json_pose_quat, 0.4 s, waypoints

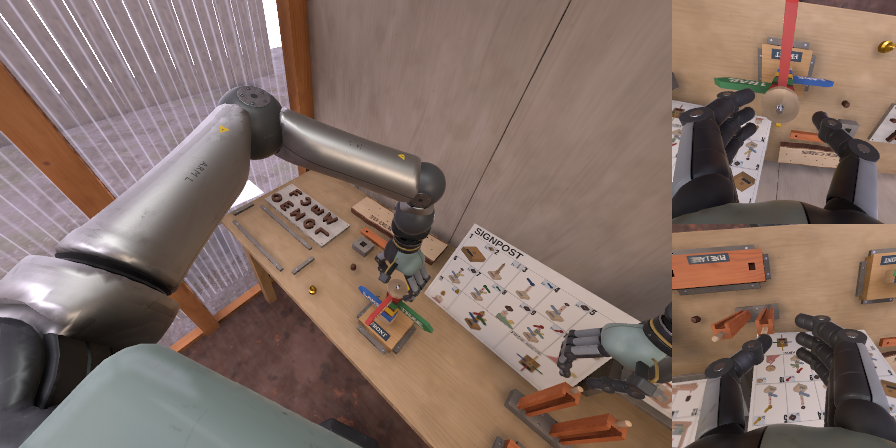R 423 -359 290, -12 16 -98, 41 91 10, 27, tips 0 -23 145, 23 21 147, 0 22 147, -23 22 147. L 507 10 260, -1 -4 -100, 37 93 -4, 67, tips 0 43 145, 23 -41 146, 0 -42 146, -23 -41 146. Base. Camera 131 27 834, 64 26 -73, 37 -93 0
{"right": {"position": [0.423, -0.359, 0.290], "rotation": [0.076, -0.206, -0.973, -0.065], "gripper": 0.027, "thumb": [0.000, -0.023, 0.145], "index": [0.023, 0.021, 0.147], "middle": [0.000, 0.022, 0.147], "ring": [-0.023, 0.022, 0.147]}, "left": {"position": [0.507, 0.010, 0.260], "rotation": [0.000, -0.186, -0.982, 0.021], "gripper": 0.067, "thumb": [0.000, 0.043, 0.145], "index": [0.023, -0.041, 0.146], "middle": [0.000, -0.042, 0.146], "ring": [-0.023, -0.041, 0.146]}, "base": [0.000, 0.000, 0.000]}

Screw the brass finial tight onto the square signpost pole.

{"right": {"position": [0.423, -0.358, 0.290], "gripper": 0.028, "thumb": [0.000, -0.024, 0.145]}, "left": {"position": [0.505, 0.068, 0.284], "rotation": [0.002, 0.031, -0.999, 0.017], "thumb": [0.000, 0.044, 0.145], "middle": [0.000, -0.043, 0.146], "ring": [-0.023, -0.042, 0.146]}}
